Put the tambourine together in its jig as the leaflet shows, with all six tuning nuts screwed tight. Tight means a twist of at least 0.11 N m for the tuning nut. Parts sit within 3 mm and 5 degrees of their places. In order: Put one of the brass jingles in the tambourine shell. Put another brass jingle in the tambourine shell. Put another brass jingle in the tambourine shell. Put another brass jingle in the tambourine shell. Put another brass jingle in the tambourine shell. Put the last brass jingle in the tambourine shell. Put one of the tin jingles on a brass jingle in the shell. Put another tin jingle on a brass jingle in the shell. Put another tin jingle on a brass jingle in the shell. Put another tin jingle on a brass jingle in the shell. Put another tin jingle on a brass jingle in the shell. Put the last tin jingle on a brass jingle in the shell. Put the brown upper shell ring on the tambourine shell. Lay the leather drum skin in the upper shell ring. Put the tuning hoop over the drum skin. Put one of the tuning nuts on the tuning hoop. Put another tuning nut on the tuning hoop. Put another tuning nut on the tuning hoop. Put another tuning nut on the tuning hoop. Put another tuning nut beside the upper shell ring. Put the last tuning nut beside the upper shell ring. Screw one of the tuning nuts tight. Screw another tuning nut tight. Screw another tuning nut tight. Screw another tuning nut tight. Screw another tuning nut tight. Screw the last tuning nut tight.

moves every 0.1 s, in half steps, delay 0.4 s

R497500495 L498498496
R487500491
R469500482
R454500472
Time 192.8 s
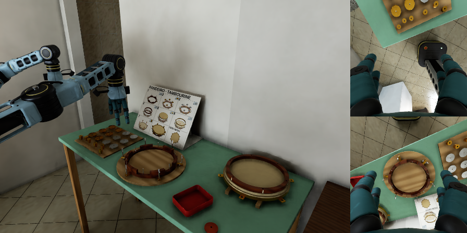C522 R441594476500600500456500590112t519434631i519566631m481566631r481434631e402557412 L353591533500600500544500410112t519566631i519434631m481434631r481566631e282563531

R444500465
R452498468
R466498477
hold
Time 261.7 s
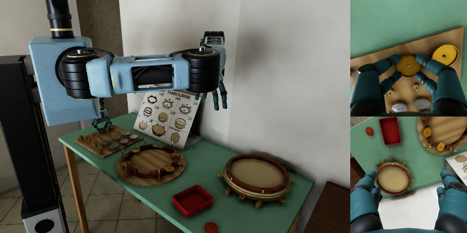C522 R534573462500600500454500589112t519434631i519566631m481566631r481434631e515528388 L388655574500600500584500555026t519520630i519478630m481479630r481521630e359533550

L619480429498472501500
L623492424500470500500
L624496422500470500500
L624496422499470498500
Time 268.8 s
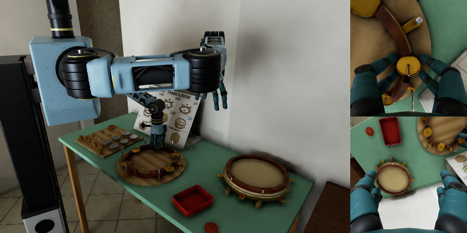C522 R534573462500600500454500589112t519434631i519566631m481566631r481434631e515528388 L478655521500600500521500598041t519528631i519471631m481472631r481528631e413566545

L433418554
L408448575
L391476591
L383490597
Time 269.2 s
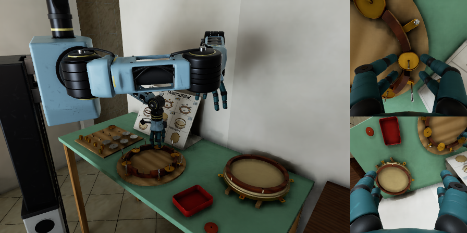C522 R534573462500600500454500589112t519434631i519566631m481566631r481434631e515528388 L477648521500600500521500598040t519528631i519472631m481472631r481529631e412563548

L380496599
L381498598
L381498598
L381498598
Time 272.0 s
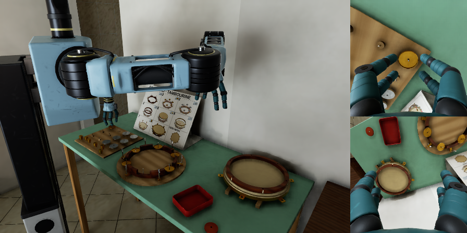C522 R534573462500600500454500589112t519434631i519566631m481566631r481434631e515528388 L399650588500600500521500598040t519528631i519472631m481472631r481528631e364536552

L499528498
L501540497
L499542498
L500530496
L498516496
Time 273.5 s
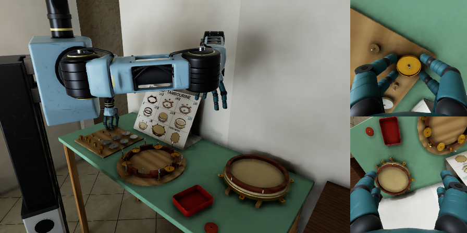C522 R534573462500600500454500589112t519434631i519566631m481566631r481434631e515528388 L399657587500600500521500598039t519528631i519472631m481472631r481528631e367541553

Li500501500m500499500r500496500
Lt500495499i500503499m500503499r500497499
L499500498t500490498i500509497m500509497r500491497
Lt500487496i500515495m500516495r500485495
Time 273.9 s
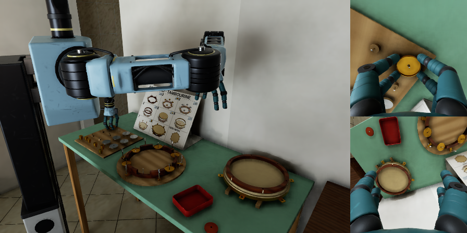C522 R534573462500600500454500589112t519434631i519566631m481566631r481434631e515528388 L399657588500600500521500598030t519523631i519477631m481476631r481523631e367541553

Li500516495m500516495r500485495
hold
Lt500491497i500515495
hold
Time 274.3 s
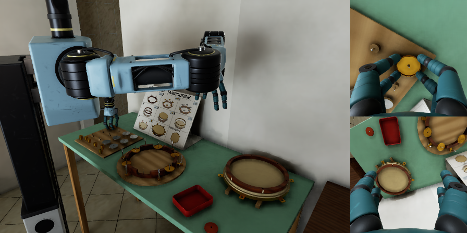C522 R534573462500600500454500589112t519434631i519566631m481566631r481434631e515528388 L399657588500600500521500598028t518522631i519478631m481478631r481522631e367541553

L500486496
L498464496
L502430495
L504398489
L515394468
L534414434e457452481
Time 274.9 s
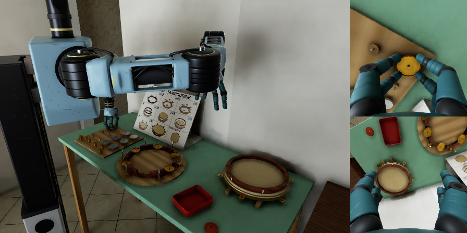C522 R534573462500600500454500589112t519434631i519566631m481566631r481434631e515528388 L399657588500600500521500598025t519520630i519479631m481479630r481520630e367541553

L549444401
L562470379
L567486370
L568494365
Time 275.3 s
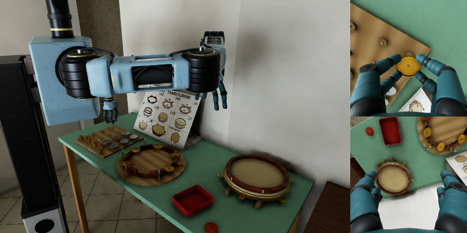C522 R534573462500600500454500589112t519434631i519566631m481566631r481434631e515528388 L400645586500600500521500598025t519520630i519479631m481479630r481520630e362533551

L570496364
L568498365
L568498365
L568498365
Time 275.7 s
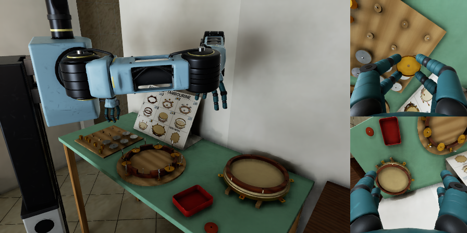C522 R534573462500600500454500589112t519434631i519566631m481566631r481434631e515528388 L408638571499600501521500598024t519520630i519479631m481479630r481520630e358529549

L568498365
L568498365e568560519
L568498365
L568496365
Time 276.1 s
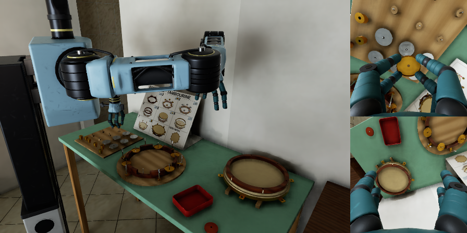C522 R534573462500600500454500589112t519434631i519566631m481566631r481434631e515528388 L419638550500600501521500598024t519520630i519479631m481479630r481520630e361533551

L568498365
L568498365
L567498366
L567498366
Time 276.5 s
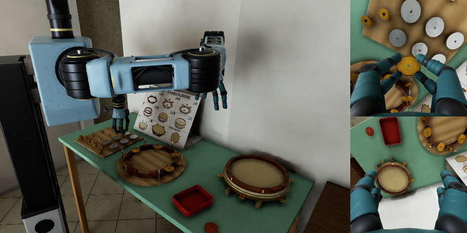C522 R534572462500600500454500589112t519434631i519566631m481566631r481434631e515528388 L430638530500600500521500598024t519520630i519479631m481479630r481520630e370542554

L567498366e623580460
L568496365
L568496365
L568496365
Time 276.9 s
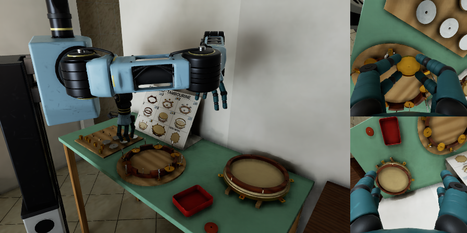C522 R534573462500600500454500589112t519434631i519566631m481566631r481434631e515528388 L440638510500600500521500598024t519520630i519480631m481480630r481520630e386554554

L567498366
L567500366
L559516381
L543544409e563534421
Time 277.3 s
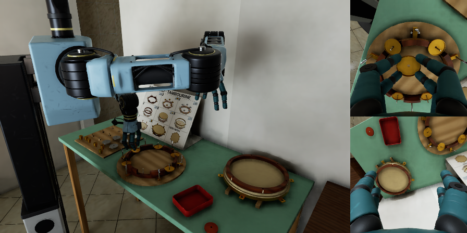C522 R534573462500600500454500589112t519434631i519566631m481566631r481434631e515528388 L451638489500600500520500598024t519520630i519480631m481480630r481520630e405567547

L527556442
L512546470
hold
Lt499492498r500486495
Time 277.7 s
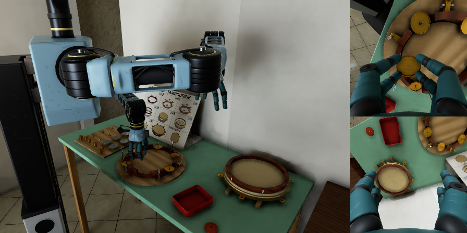C522 R534573462500600500454500589112t519434631i519566631m481566631r481434631e515528388 L462639469499600500521500598024t519520630i519480631m481480630r481520630e421576533

hold
L498500501
hold
hold
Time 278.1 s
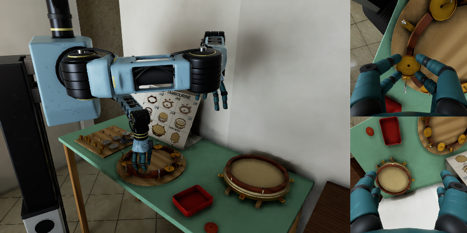C522 R534573461500600500454500589112t519434631i519566631m481566631r481434631e515528388 L465646462500600501520500598024t519520630i519480631m481480630r481520630e426579526

hold
L496500502
hold
L496500502
hold
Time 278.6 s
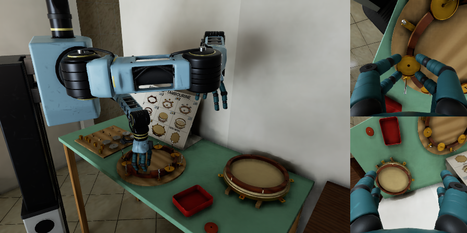C522 R534573462500600500454500589112t519434631i519566631m481566631r481434631e515528388 L465646462500600500521500598024t519520630i519480631m481480630r481520630e426579526

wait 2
L498500501
L500502500
L500508500
L500512500
L498514501
L498514501
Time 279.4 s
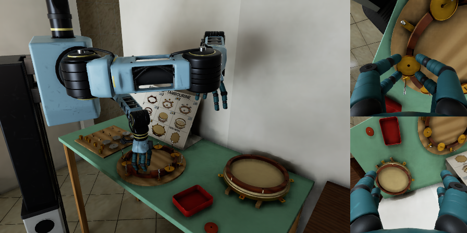C522 R534573462500600500454500589112t519434631i519566631m481566631r481434631e515528388 L465646462500600500521500598024t519520630i519480631m481480630r481520630e425579526

L497514499
L497514499
L497516499
L497516499
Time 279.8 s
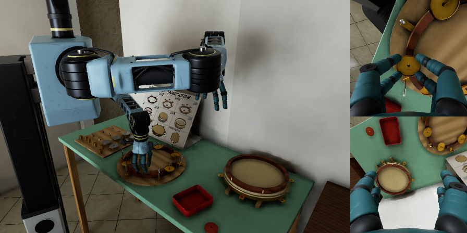C522 R534573462500600500454500589112t519434631i519566631m481566631r481434631e515528388 L465648462500600500521500598024t519520630i519480631m481480630r481520630e425579526

L498516501
L497516499
L498514501
L497516499t499493499m501514495r501485495
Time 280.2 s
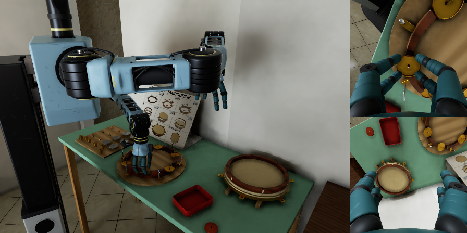C522 R534573462500600500454500589112t519434631i519566631m481566631r481434631e515528388 L465650462500600500521500598024t519520630i519480631m481480630r481520630e425580525

L498514501t499493498i501515494m501514494r501485494
L497516499
L498512501i501515494m501514495r501485494
hold
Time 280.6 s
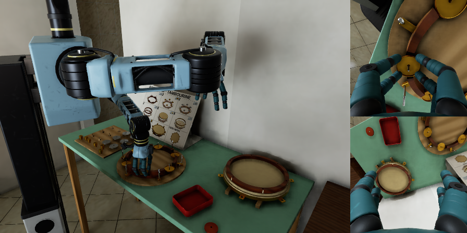C522 R534573462500600500454500589112t519434631i519566631m481566631r481434631e515528388 L465653462500600500521500598024t519520630i519480631m481480630r481520630e425581524

hold
Li501514495m501513496r501485495
hold
hold
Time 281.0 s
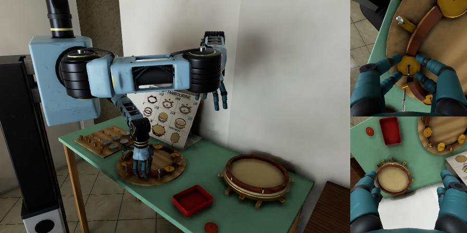C522 R534573462500600500454500589112t519434631i519566631m481566631r481434631e515528388 L465655462500600500521500598024t519520631i519480630m481480630r481521630e424581524

Lt499495499i501510497m501509498r501489497
Lt500498499i500503499m500503499r500497499
Lt500501500i500499500m500499500r500501500
Lt500503500i500497500m500497500r500503500
Lt500506500i500495500m500495500r500505500
Lt499507500i500494500m500493500r500506500
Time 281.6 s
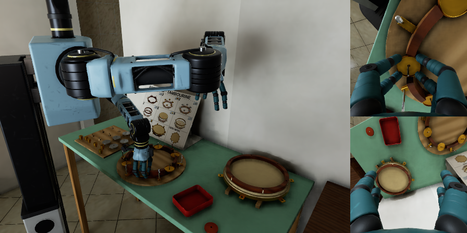C522 R534573462500600500454500589112t519434631i519566631m481566631r481434631e515528388 L465656462500600500521500598024t519520631i519480630m481480630r481521630e424581524

Li500494500m500494500r500506500
Lt499502500i500497500m500497500r500503500
L497490499r500501500
L497456499i500500501m500500501
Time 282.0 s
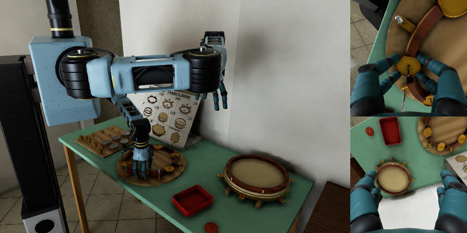C522 R534573462500600500454500589112t519434631i519566631m481566631r481434631e515528388 L465656462500600500521500598030t519524631i519477630m481477630r481524631e424581524

L494422505
L480402526500504500500
L461404551500506500500
L436432582501508502500
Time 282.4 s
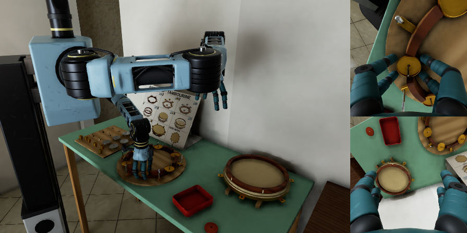C522 R534573462500600500454500589112t519434631i519566631m481566631r481434631e515528388 L465655462500600500521500598040t518528631i519472630m481472630r481529631e424581524

L418462604501508502500e418448595
L407484618501508502500
L404494625501508502500
L402498626501508502500
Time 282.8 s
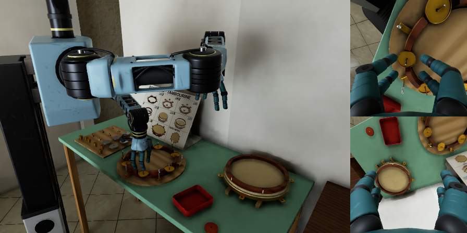C522 R534573461500600500454500589112t519434631i519566631m481566631r481434631e515528388 L463643465501600500522500598040t518528631i519472631m481472631r481529631e423578530

L402498626501508502500
L404498625501510502500
L404498625501510502500
L404500625500510500500
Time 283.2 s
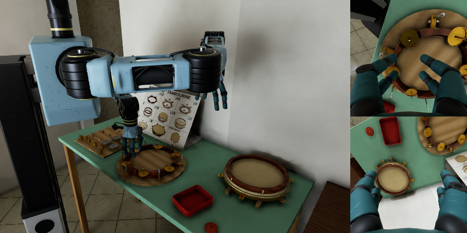C522 R534573462500600500454500589112t519434631i519566631m481566631r481434631e515528388 L451638482501600500526500597040t518528631i519472631m481472631r481529631e409570544

L403502623500508500500
L405508622500508500500
L412520614503508501500
L433550585
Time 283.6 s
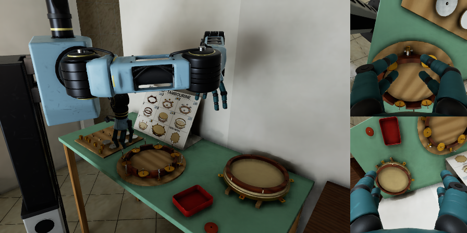C522 R534573462500600500454500589112t519434631i519566631m481566631r481434631e515528388 L435638504500600500531500595040t518528631i519472631m481472631r481529631e382553554

L457574553503506501500
L479566524
hold
hold
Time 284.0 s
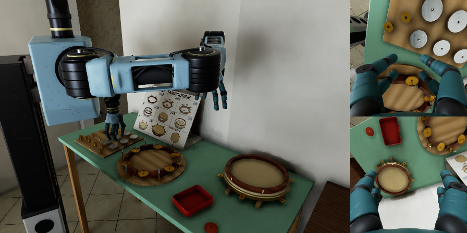C522 R534573462500600500454500589112t519434631i519566631m481566631r481434631e515528388 L422640520500600499535501594040t518528631i519472631m481472631r481529631e368541553

L497504499
hold
hold
L499514498
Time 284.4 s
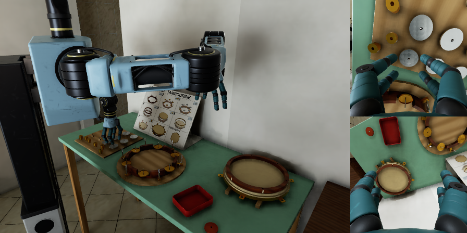C522 R534573462500600500454500589112t519434631i519566631m481566631r481434631e515528388 L417649527500600500538500593040t518528631i519472631m481472631r481529631e368542553

L502530499
L501544497
L499544498
L498534496
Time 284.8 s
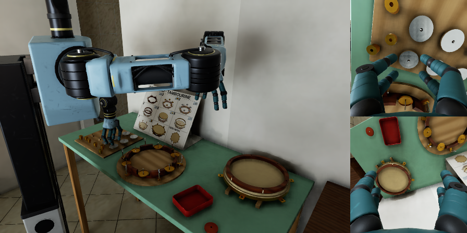C522 R534573462500600500454500589112t519434631i519566631m481566631r481434631e515528388 L416650527500600500538500593040t518528631i519472631m481472631r481529631e368542553

hold
hold
hold
hold
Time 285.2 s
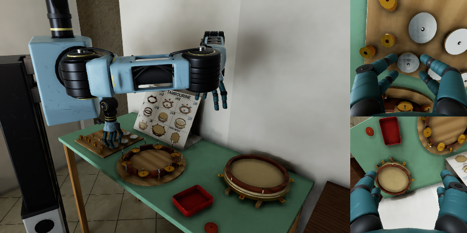C522 R534573462500600500454500589112t519434631i519566631m481566631r481434631e515528388 L417655527500600500538500593040t518528631i519472631m481472631r481529631e370546553

hold
hold
hold
L500498496
hold
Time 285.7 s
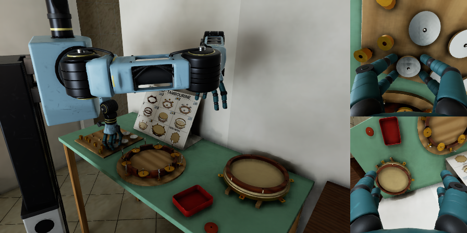C522 R534573462500600500454500589112t519434631i519566631m481566631r481434631e515528388 L417658527500600500538500593040t518528631i519472631m481472631r481529631e371547553

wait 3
Lt500496501i500506500m500505500r500496501
hold
Lt500495500m500505500r500496500
Lt500494500i500506500m500505500r500495500
Lt500494500i500506500m500505500r500494500
Lt500499500i500501500m500501500
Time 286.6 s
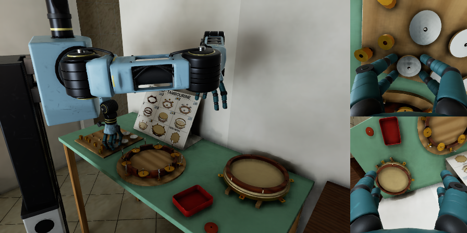C522 R534573462500600500454500589112t519434631i519566631m481566631r481434631e515528388 L417658527500600500538500593038t518528631i519473631m481472631r481528631e371547553

Lt500497499i500505498m500504499r500496499
Lt500493497i500512496m500511497r500491497
Lt500489496i500517494m500517494r500486495
Lt500491497i500513496m500513496r500489496
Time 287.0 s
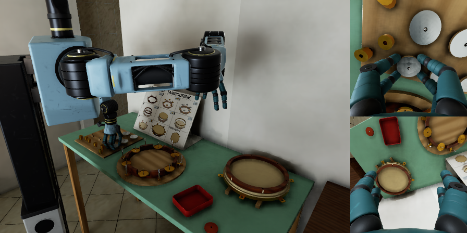C522 R534573462500600500454500589112t519434631i519566631m481566631r481434631e515528388 L417658527500600500538500593028t518523632i519478632m481477631r481524631e371547553

L499486498t500492498i500513496
L499464498
L501432497500498500500
L505400497500496500500
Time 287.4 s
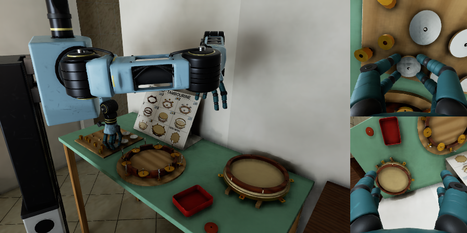C522 R534573462500600500454500589112t519434631i519566631m481566631r481434631e515528388 L417658527500600500538500593026t518521631i519479631m481478631r481522631e371547553

L533394495500492500500t500491497i500514495m500514495r500488496
L571414489500490500500t500490497i500516495m500515495r500486496
L607444486500490500500t500489497i500518494m500517494r500484495e557526516
L633470484500490500500e592552518
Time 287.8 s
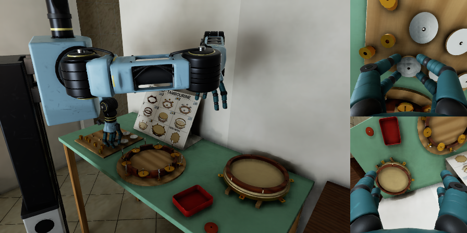C522 R534573462500600500454500589112t519434631i519566631m481566631r481434631e515528388 L417654527500600500538500593026t519521631i519479631m481478631r481522631e369545553

L645486485500492500500i500517494
L648492483500492500500
L649496481500490500500
L649496481501490497500
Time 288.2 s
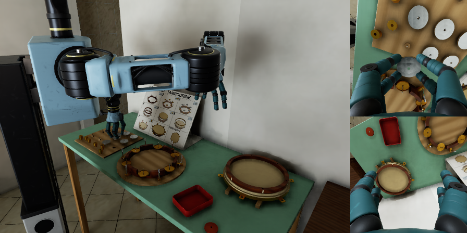C522 R534572462500600500454500589112t519434631i519566631m481566631r481434631e515528388 L425640526500600500533500594025t519521631i519480631m481479631r481522631e369541554

L649498481501490497500
L649500481501490497500
L631518483501490497500
L598546486501492497500
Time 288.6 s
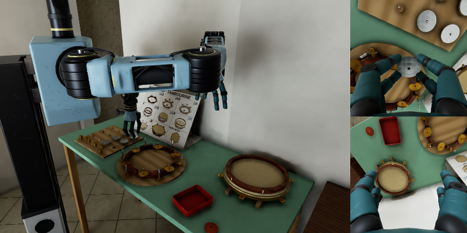C522 R534573462500600500454500589112t519434631i519566631m481566631r481434631e515528388 L450639524499600500528501596024t519520631i519480631m481479631r481522631e391552555

L560558490
L528548493
L508526498501498497500
L500510500
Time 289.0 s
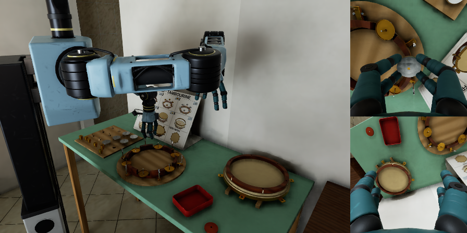C522 R534573462500600500454500589112t519434631i519566631m481566631r481434631e515528388 L470639522499600500523500597024t519520631i519480631m481479631r481522631e405558552

hold
hold
hold
hold
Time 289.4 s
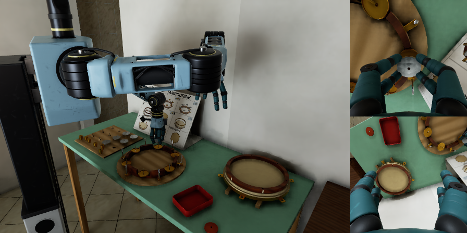C522 R534573462500600500454500589112t519434631i519566631m481566631r481434631e515528388 L478646520500600500521500598024t519520631i519480631m481479631r481522631e412562548

hold
L496500497
L495502498
L495508498
L496512500
L497514499t499490497i501517494m501517494r501484495
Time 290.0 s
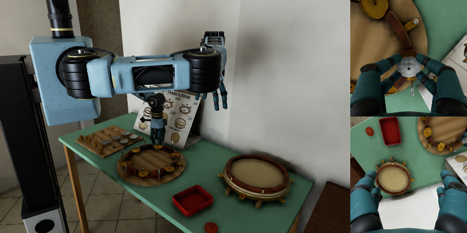C522 R534573462500600500454500589112t519434631i519566631m481566631r481434631e515528388 L478647521500600500521500598024t519520631i519480631m481479631r481522631e412562548

L499514498i501517494m501517494r501484495
L499514498i501517494m501517494r501484495e513500495
L499514498i501517494m501517494r501484495e513500495
L497514499i501517494m501517494r502484495e509502495
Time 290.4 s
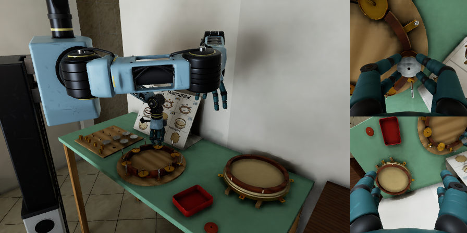C522 R534573462500600500454500589112t519434631i519566631m481566631r481434631e515528388 L477648521500600500521500598024t519520631i519480631m481479631r481522631e412563547

L497514499i502517494m502517494r502484495
L497514499i502517494m502517494r502484495
L497514499i502517494m502517494r502484495
L499512498i502517494m502517494r502484495
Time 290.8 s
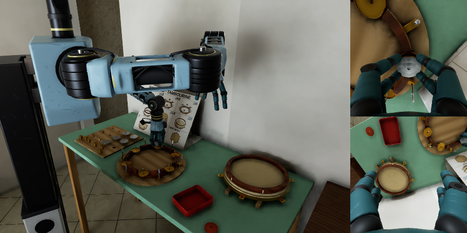C522 R534573462500600500454500589112t519434631i519566631m481566631r481434631e515528388 L477651521500600500521500598024t519520631i519480631m481479631r481522631e413563547

L499508498i502517494m502517494r502484495
Li502517494m502517494r502484495
Li502517494m502517494r502484495
Li502517494m502517494r502484495
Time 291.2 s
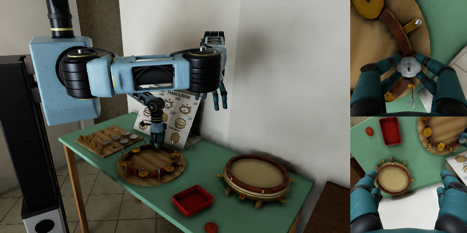C522 R534573462500600500454500589112t519434631i519566631m481566631r481434631e515528388 L477653521500600500521500598024t519520631i519480631m481479631r481522631e413564546

Li502517494m502517494r502484495
Li502517494m502517494r502484494
Lt499495499i501508498m501509498r501492498
Lt500501500i500499500m500499500r500500501
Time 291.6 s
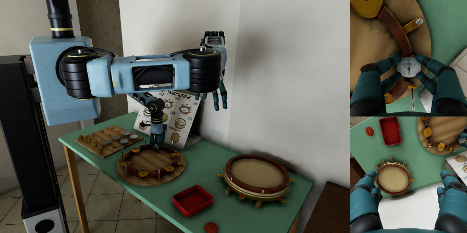C522 R534573462500600500454500589112t519434631i519566631m481566631r481434631e515528388 L477654521500600500521500598024t519520631i519480631m481479631r481522631e413564546

Lt500502500i500498500m500498500r500502500
Lt500504500i500496500m500496500r500504500
Lt500506500i500493500m500494500r500506500
Lt500506500i500493500m500494500r500506500
Li500496500m500497500r500502500
Lt499501500
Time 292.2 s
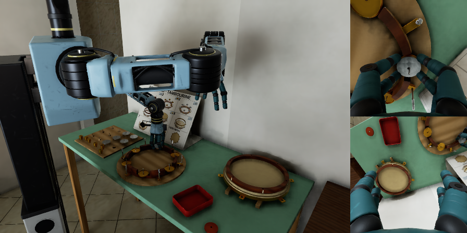C522 R534573462500600500454500589112t519434631i519566631m481566631r481434631e515528388 L477654521500600500521500598028t519522631i519478631m481477631r481524631e413564546

L499478498
L497444499500502500500
L485416505500508500500
L456406515501518502500
